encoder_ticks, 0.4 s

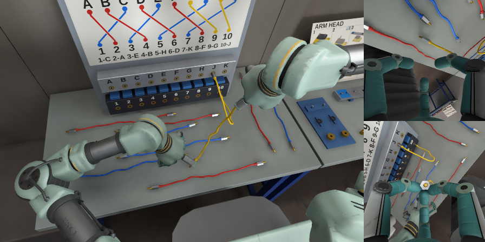R joints 140 26 -91 115 150 -121 -49, 408 -104 1255, 49 -15 -86, -87 1 -50, 6, tips 0 -15 134, 9 9 131, -4 2 130. L joints 81 41 -71 129 118 -95 -85, 395 65 998, 7 -43 -90, 93 -30 22, 42, tips 0 29 133, 25 -14 132, -25 -15 133. Torso joints 352. Base. Camera 74 168 1698, 55 -16 -82, -23 -97 3
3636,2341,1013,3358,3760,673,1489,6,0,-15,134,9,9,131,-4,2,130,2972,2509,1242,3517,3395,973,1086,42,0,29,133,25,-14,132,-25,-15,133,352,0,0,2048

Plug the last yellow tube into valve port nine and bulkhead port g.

3637,2341,1013,3358,3760,673,1489,0,0,-12,131,8,5,129,-4,2,129,3061,2303,1001,3402,3389,850,1379,42,0,29,133,25,-14,132,-25,-15,133,352,0,0,2048
